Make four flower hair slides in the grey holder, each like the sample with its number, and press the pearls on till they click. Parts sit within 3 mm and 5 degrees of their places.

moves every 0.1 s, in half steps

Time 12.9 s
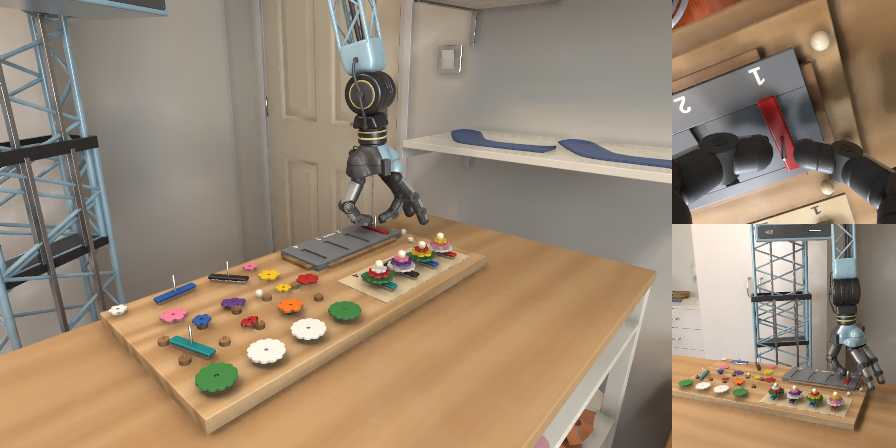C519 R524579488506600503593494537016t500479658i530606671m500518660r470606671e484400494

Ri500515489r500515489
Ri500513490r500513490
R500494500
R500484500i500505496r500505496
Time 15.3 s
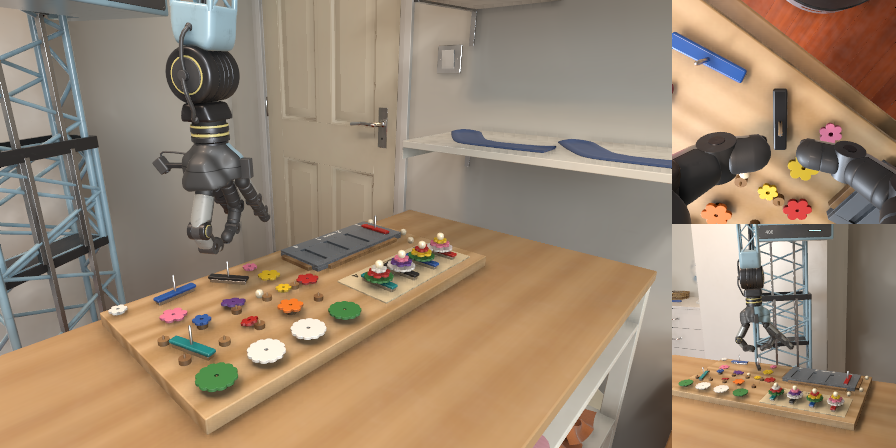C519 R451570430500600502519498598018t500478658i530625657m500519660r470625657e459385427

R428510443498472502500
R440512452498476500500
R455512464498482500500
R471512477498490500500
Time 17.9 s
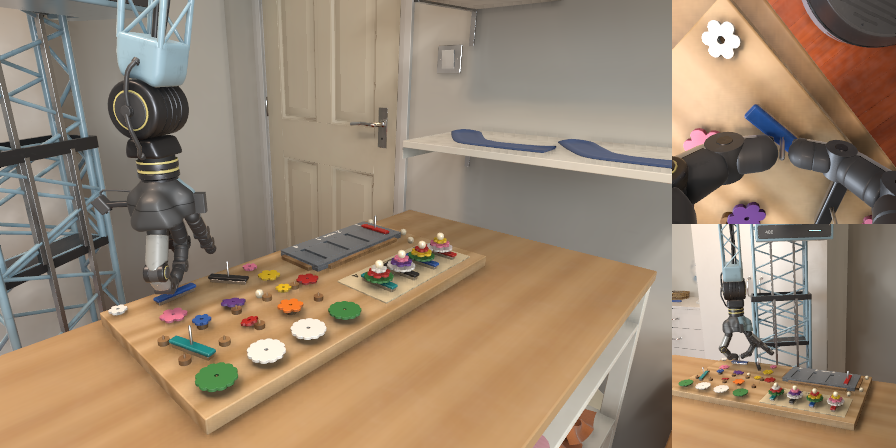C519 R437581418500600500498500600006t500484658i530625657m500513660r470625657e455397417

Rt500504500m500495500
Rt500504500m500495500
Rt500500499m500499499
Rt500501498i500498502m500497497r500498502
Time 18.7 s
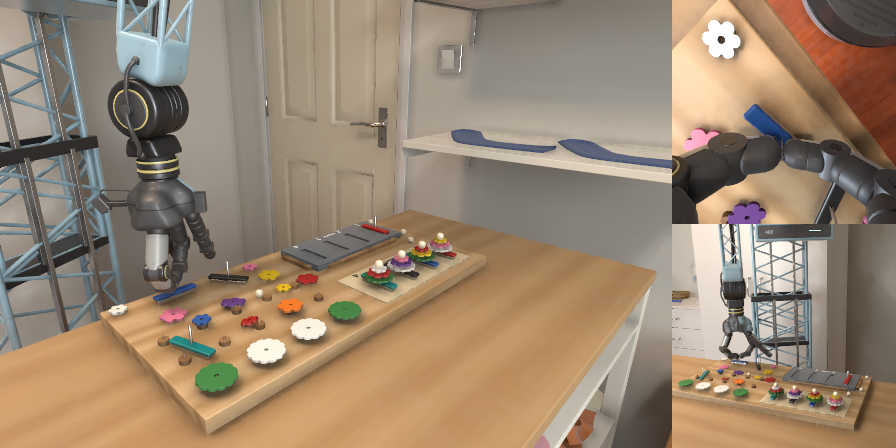C519 R437580418500600500498500600000t500486657i530613667m500509659r470613667e455397417

R502476502500502500500i500493505r500493505
R508466508500506500500
R519462515500512500500
R533462525500520498500
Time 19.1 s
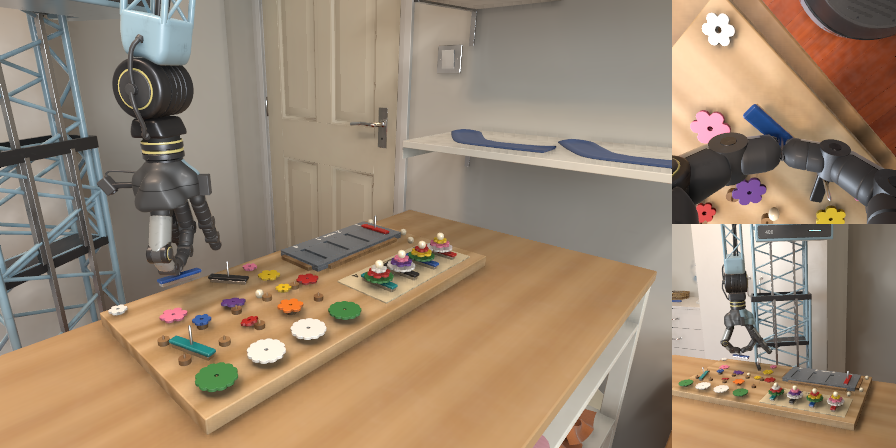C519 R440573420500600500504500600000t500486657i530606672m500509659r470606672e455390419

R543464534500528498500
R555468540502534496500
R560474546500536496500
R558480546500536496500
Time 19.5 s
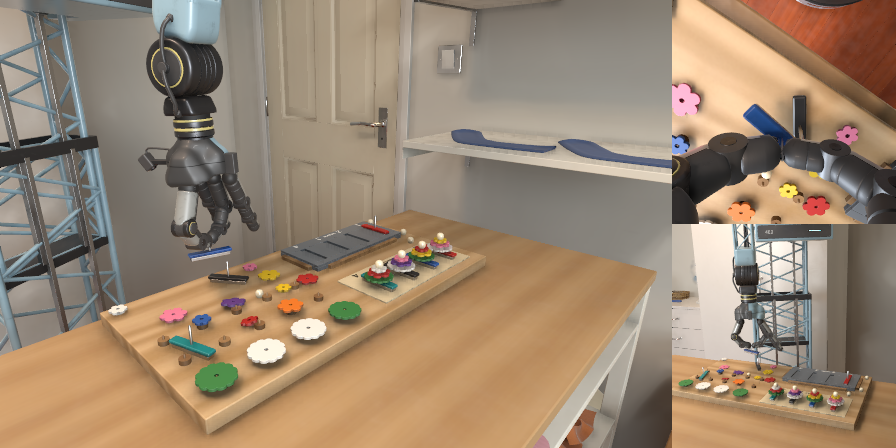C519 R451566429503600500529499596000t500486657i530606672m500509659r470606672e457383426

R560484548500536496500e519484539
R560488544500538496500e520488541
R560492544500538496500e526492549
R560492546498536496500e528492555
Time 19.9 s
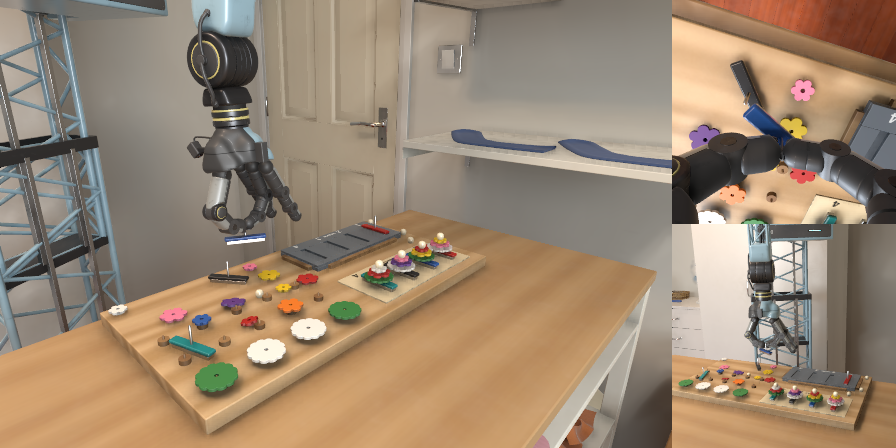C519 R465564439505600498556499583000t500486657i530606672m500509659r470606672e463380436

R560494548498536496500
R560496546498536496500
R560498546498536496500
R560498546496536496500
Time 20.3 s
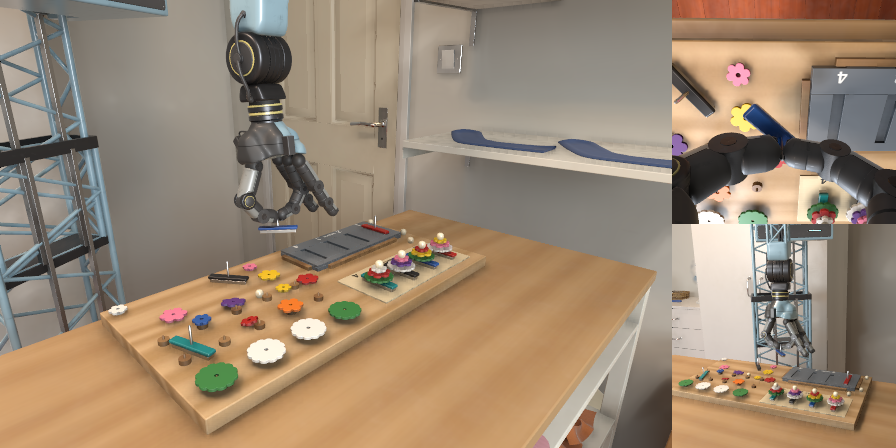C519 R478563449507600495576498565000t500486657i530606672m500509659r470606672e469379450

R562500546496536496500
R560502548498536496500
R560504546496536496500
R560506544496536498500
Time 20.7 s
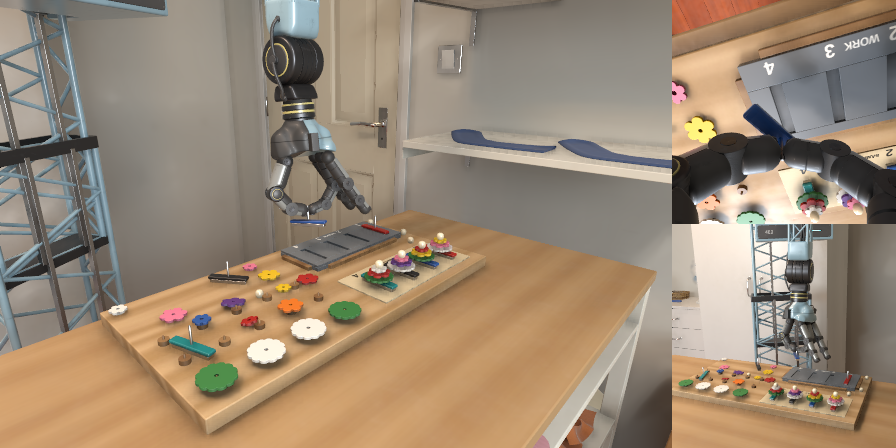C519 R491564459507599490591497541000t500486657i530606672m500509659r470606672e476380469

R560508546496536498500
R558510546496536498500
R558512544496536498500
R560516546496536498500
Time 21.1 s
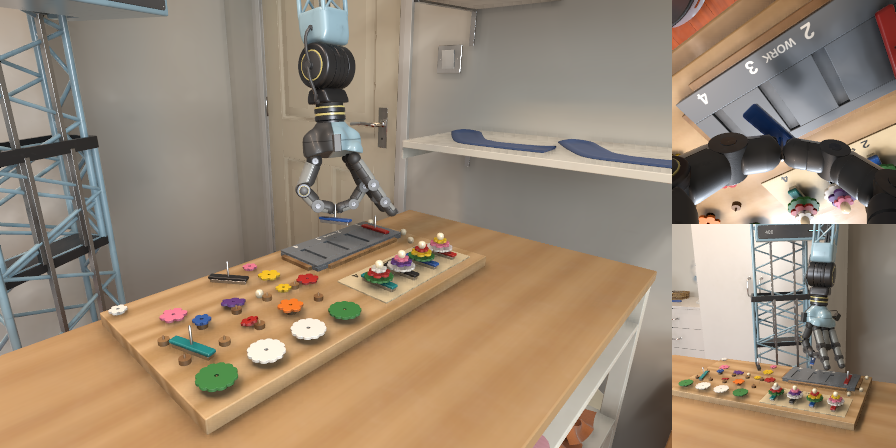C519 R504567469505599486599497514000t500486657i530606672m500509659r470606672e480385494

R558524546496534498500e507550624
R552530542496530498500e504560606
R539532529496522498500e501558582
R523530517498514500500e500544548
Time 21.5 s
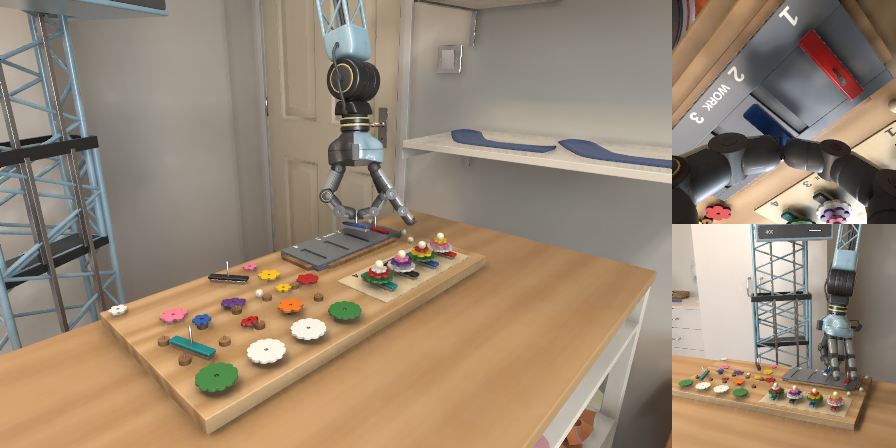C519 R514573477502599483600497494000t500486657i530606672m500509659r470606672e481397518

R510522506498506500500e501526518
hold
hold
R500500500
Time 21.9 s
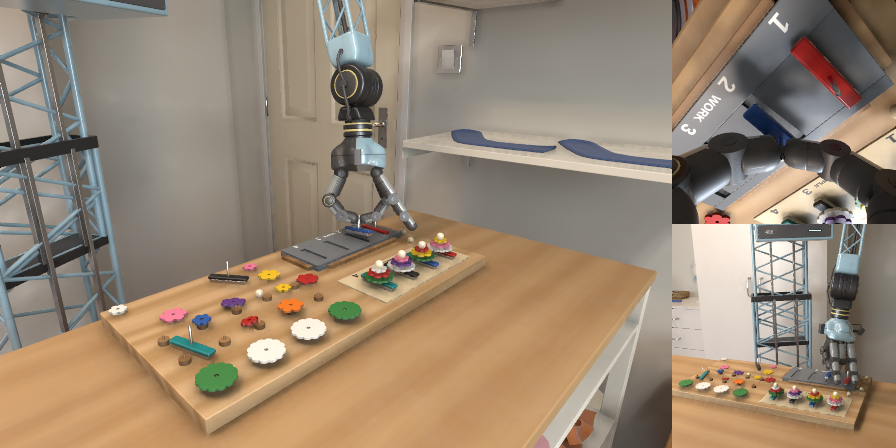C519 R515575477502598482600497492000t500486657i530606672m500509659r470606672e481401520

hold
R498502500500498500500
R496504502500492502500
R496508502500490502500
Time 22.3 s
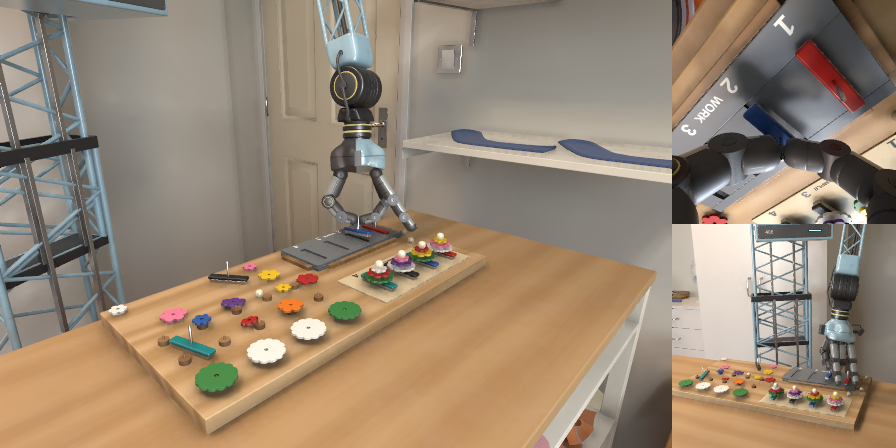C519 R514576477501598483600498496000t500486657i530606672m500509659r470606672e481401520

R498510500
R500508500
R502504504
R500502506504500498500
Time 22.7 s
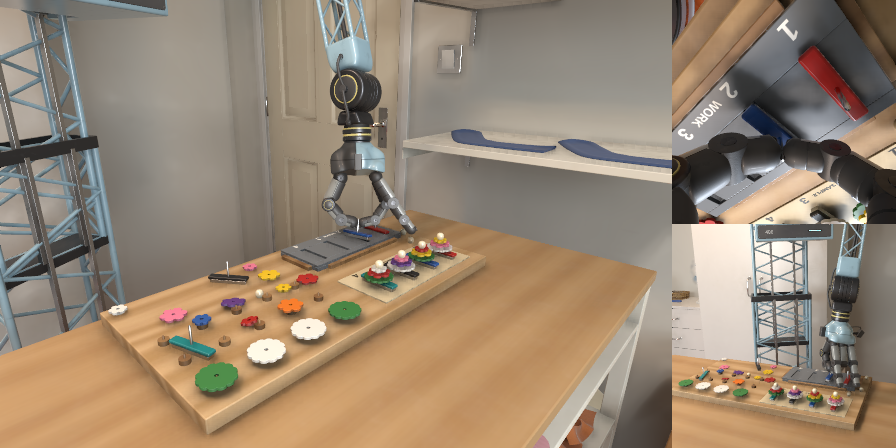C519 R514578478502598483600498497000t500486657i530606672m500509659r470606672e482402520

R494502502508500494500
R492504496512500490500e510476398
R492504494516500491500e507476372
R494504494520500495500
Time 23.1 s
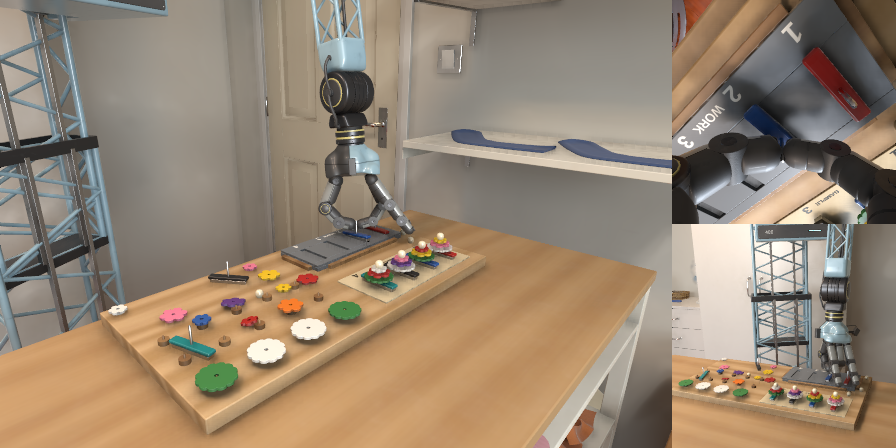C519 R513578478508599492600492497000t500486657i530606672m500509659r470606672e483398502

R498504494518500499500
R500504494512500502500
R500502498506500504500
hold
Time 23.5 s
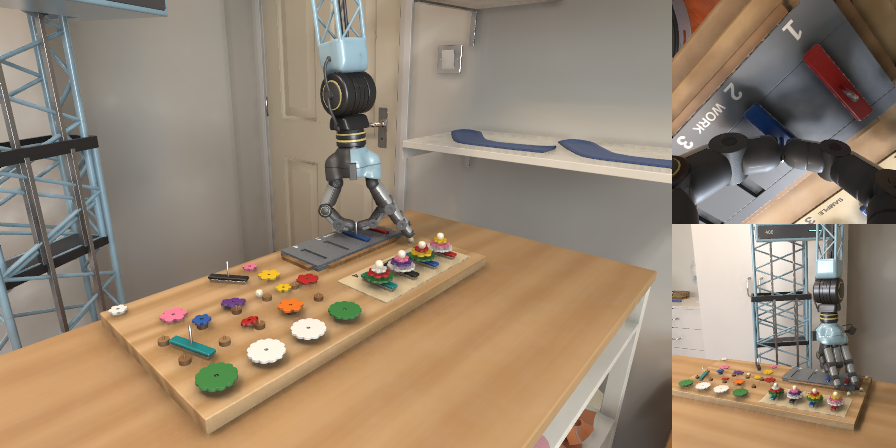C519 R513579477506600499600494496000t500486657i530606672m500509659r470606672e483398488

hold
hold
Ri500502499r500502499
Rt500501500i500501499m500498499r500501499
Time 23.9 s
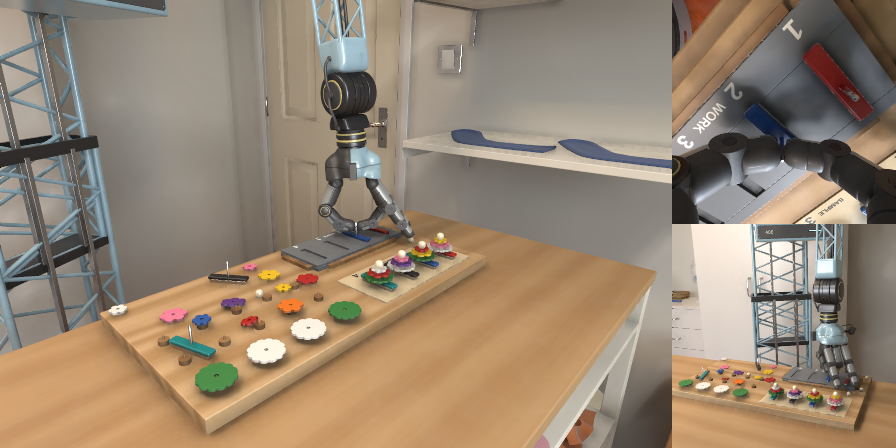C519 R513579477506600500600494496000t500486657i530607671m500509659r470607671e483398488

Rt500499500i500501500m500500501r500501500
Rm500501500
Rt500499500
Rt500499500i500499501m500501500r500499501
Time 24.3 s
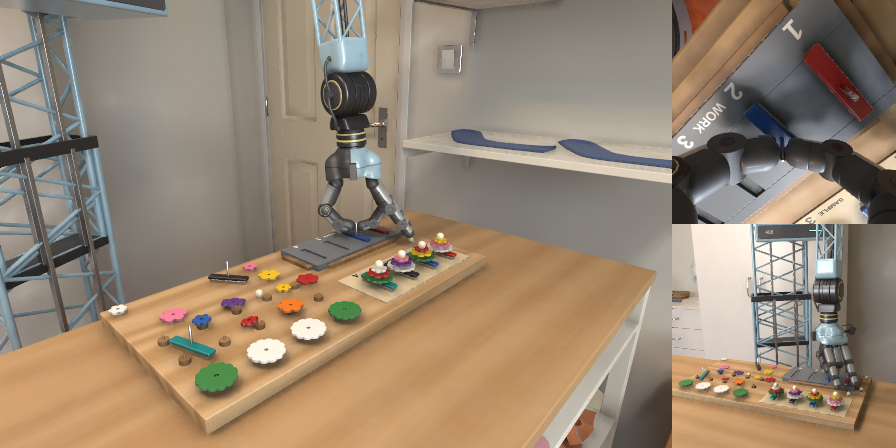C519 R513579477506600500600494496002t500485658i530606671m500511660r470606671e483398488

Rt500498500m500502500
Rt500493500i500503498m500507500r500503498
Rt500493500i500510493m500509500r500510493
Rt500495500m500507500
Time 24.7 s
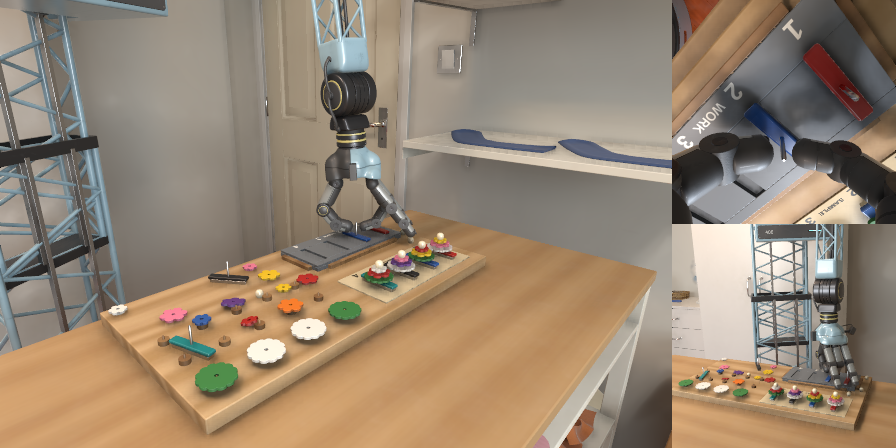C519 R513579477506600499600494496015t500479658i530612668m500518660r470612668e483398488

Rt500498500i500507494r500507494
Ri500506495m500501500r500506495
Ri500506495r500506495
R500494500
R500484500
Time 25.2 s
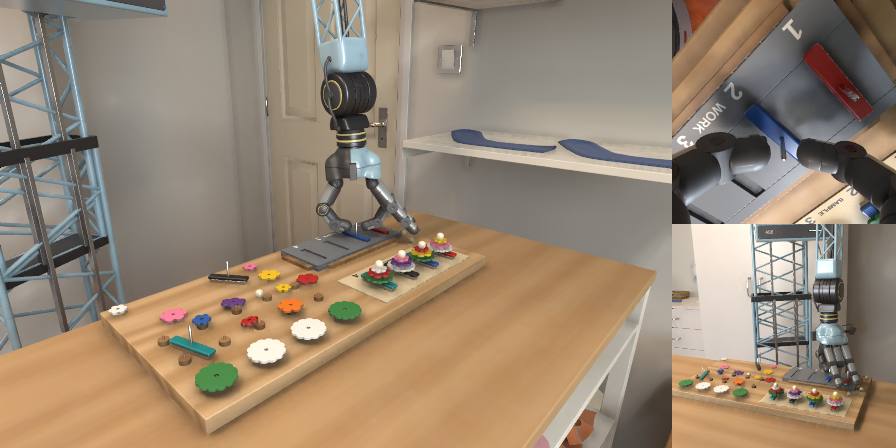C519 R513579477506600499600494496018t500478657i530617664m500519660r470617664e483397488

R496474496i500505496r500505496
R486466489500496500500i500505496r500505496
R469468475502492502500i500505496r500505496
R451476460502486502500i500505496r500505496
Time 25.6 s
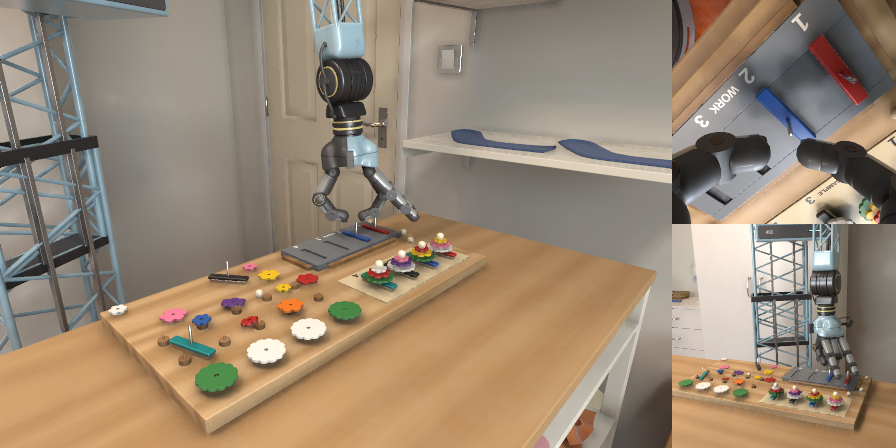C519 R510572474506600500600494499018t500478657i530622660m500519660r470622660e481390484

R434488447500482504500
R426492441500480504500
R420494441502478504500i500502498r500502498
R420496439502478502500
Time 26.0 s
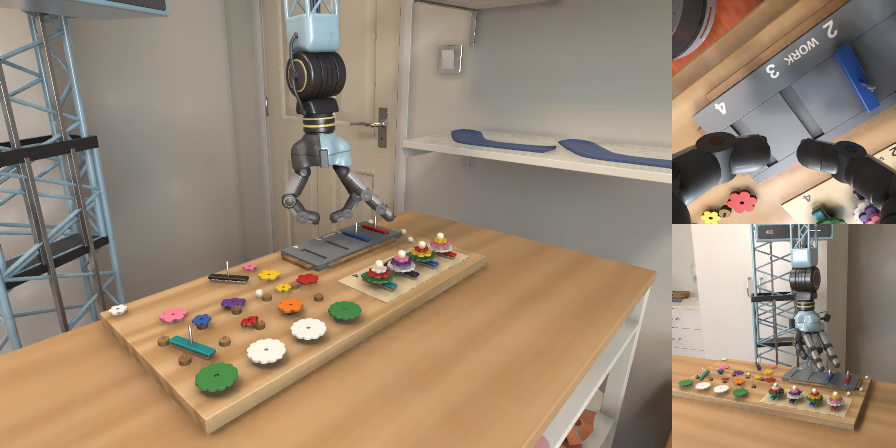C519 R495570463504600501599496514018t500478657i530623659m500519660r470623659e476386464

R420498435500478502500
R420500437500478504500
R420502441500478504500
R420504439500480504500
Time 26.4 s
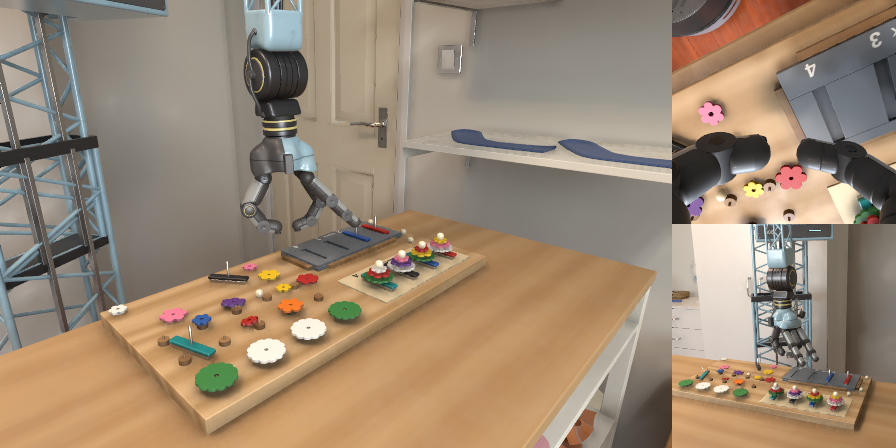C519 R478570449502600501595497531018t500478658i530623659m500519660r470623659e469385445

R420506437500480504500e461504420
R424506441500480502500
R434508449500482502500
R446510458498484502500
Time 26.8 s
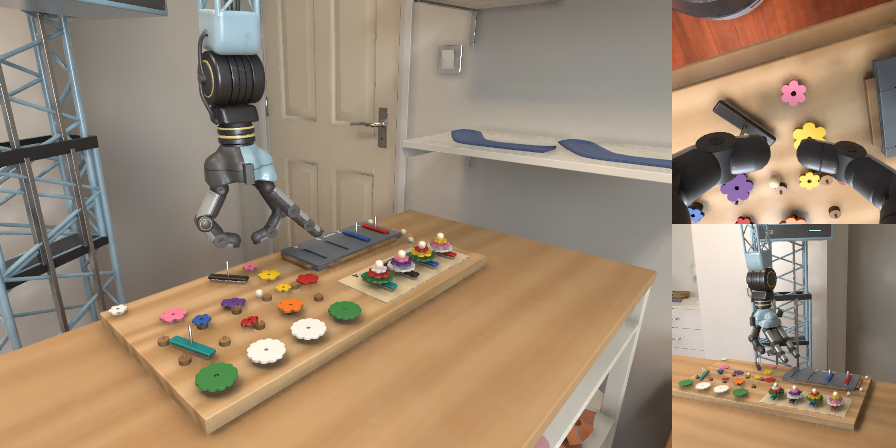C519 R461571436501600502589499545018t500478658i530623659m500519660r470623659e460387428

R461512471498490502500
R475512481500494502500
R486508489
hold
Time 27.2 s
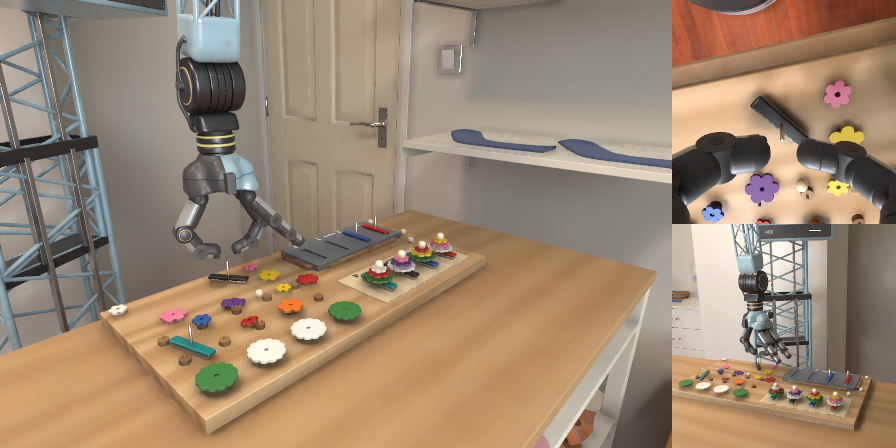C519 R455573432500600501587500550018t500478658i530623659m500519660r470623659e457389423

hold
hold
hold
R502506500
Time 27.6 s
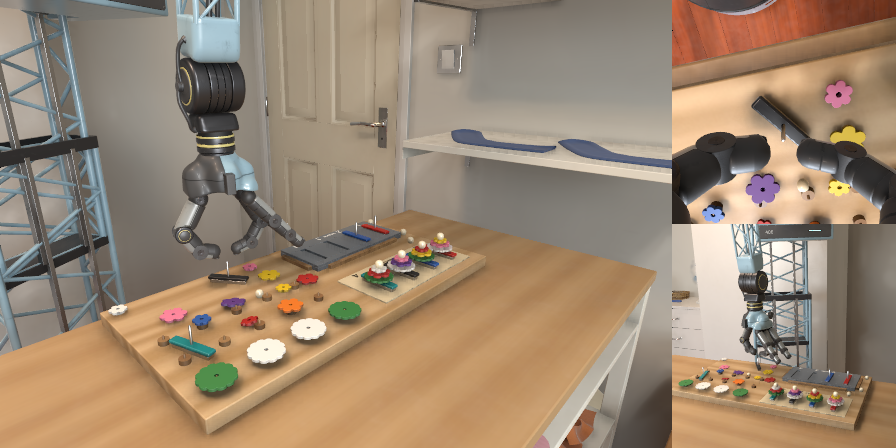C519 R455573432500600501587500550018t500478658i530623659m500519660r470623659e457389423

R502512500
R502518500
R502522498
R500522498
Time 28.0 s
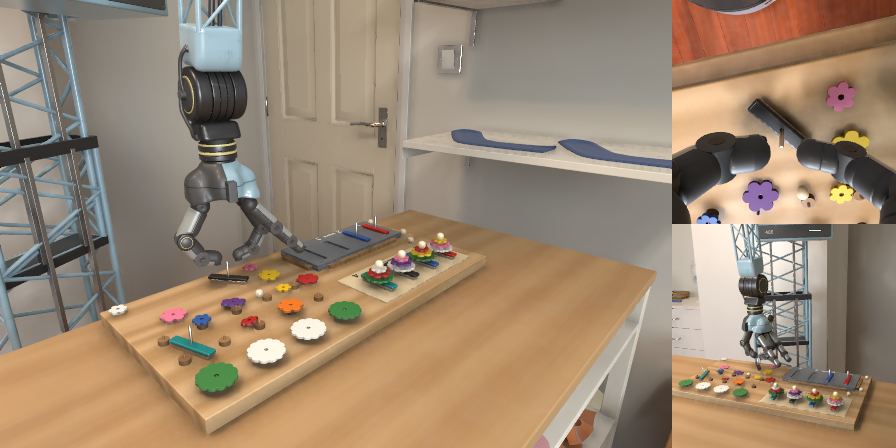C519 R456577432499600501587500550018t500478658i530623659m500519660r470623659e458393423

R498518500
R500512500
R500510500
hold
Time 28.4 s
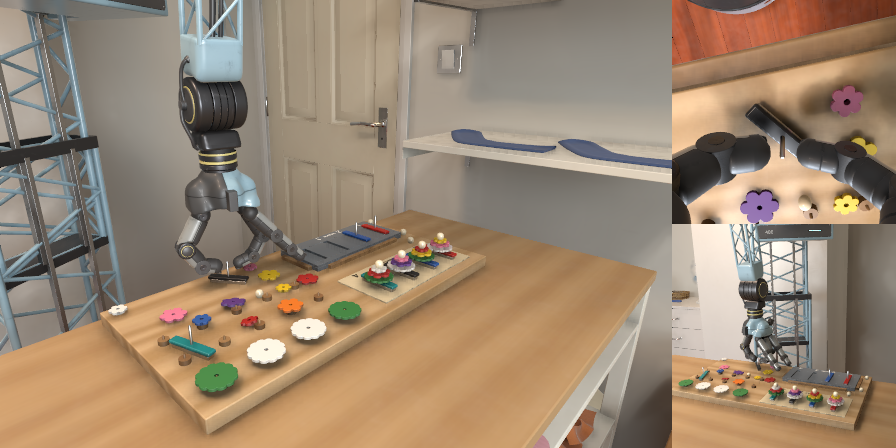C519 R456580431500600501587500550018t500478658i530623659m500519660r470623659e459396422

hold
hold
Rt500502500i500502498m500498500r500502498
Rt500505500m500495500
hold
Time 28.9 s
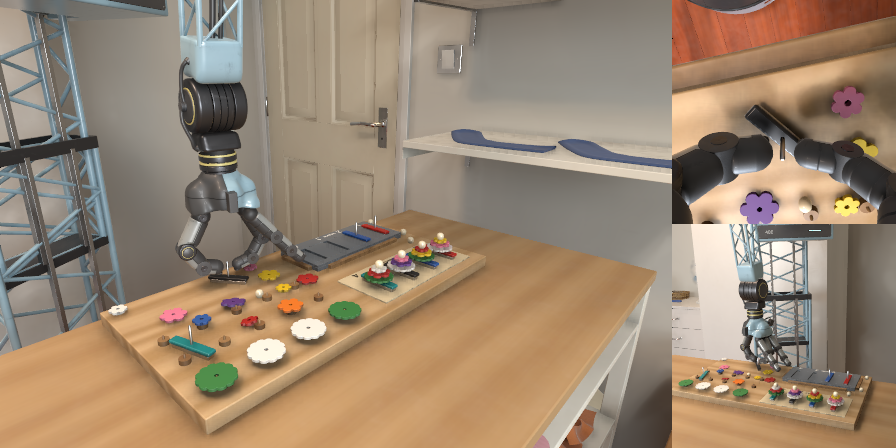C519 R456580431500600501587500550013t500481658i530622659m500517660r470622659e459396422

Rt500504500m500495500
Rt500503500m500495500
Rt500503500m500495500
Rt500504500m500495500
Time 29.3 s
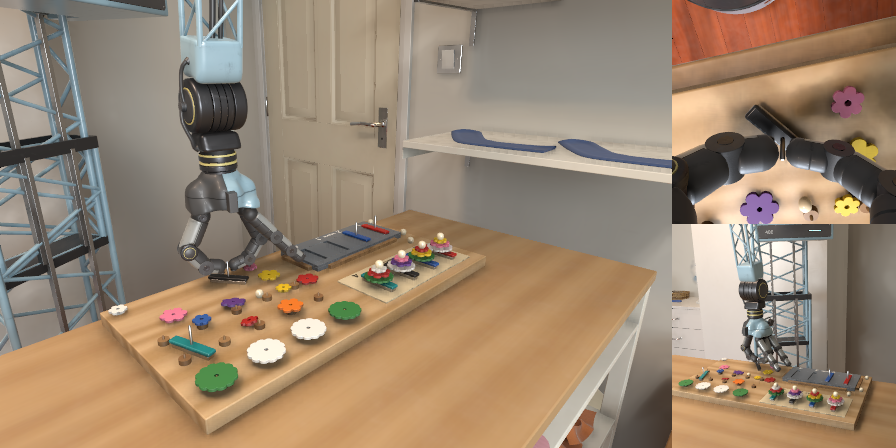C519 R456580431500600501587500550003t500484658i530622659m500511660r470622659e459396422

Rt500504500m500495500
Rt500499500m500499500
Rt500500499i500502498m500497498r500502498
Rt500502498i500497502m500495496r500497502
Ri500493506r500493506
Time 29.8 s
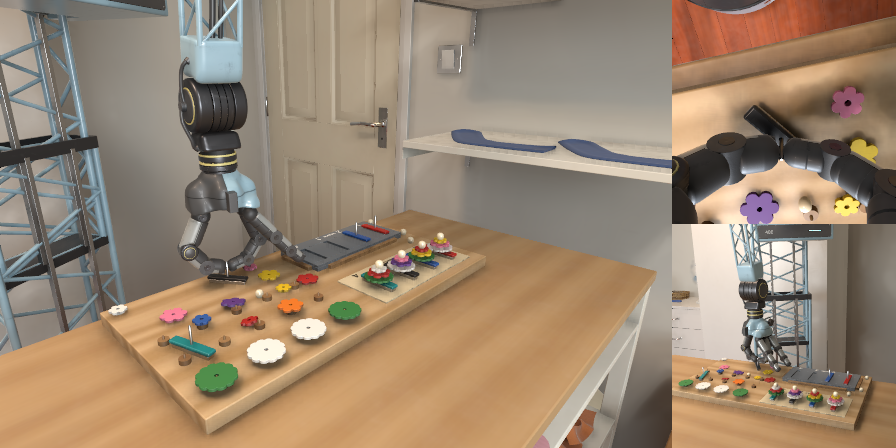C519 R456580431500600501587500550001t500485658i530620661m500509660r470620661e459396422

R500498500t500504498i500492506m500495497r500492506
R500492500i500494504m500495498r500494504
R502484502i500495503r500495503
R508476506498502500500i500493504r500493504
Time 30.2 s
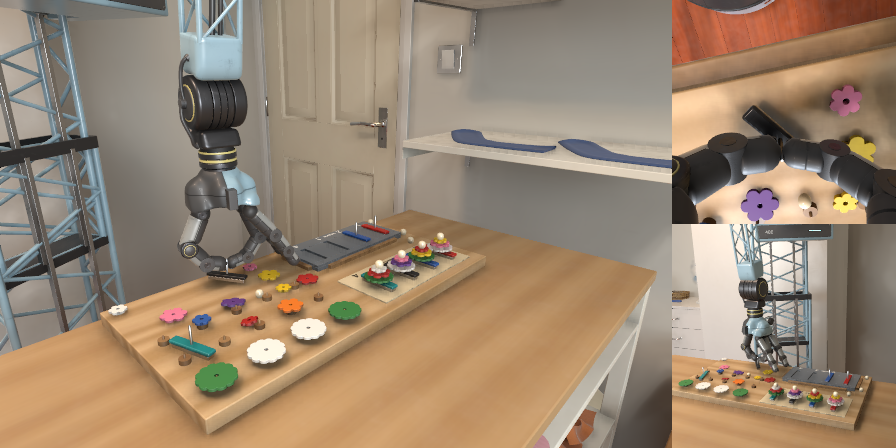C519 R456579432500600501587500550000t500486657i530610668m500509660r470610668e459394422

R518472513498506498500i500492505r500492505
R531472523498512498500i500492505r500492505
R543476534496516498500i500493504r500493504
R556480542494520496500
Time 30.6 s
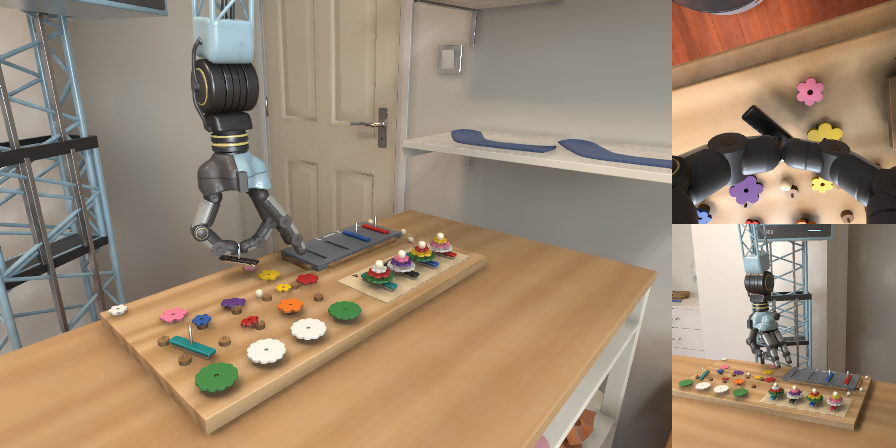C519 R462573436501600499590499543000t500486657i530601674m500509660r470601674e462389430

R566484549494524496500
R574488555492526496500
R580490557492528496500i500498501r500498501
R578494557492526498500e542496608
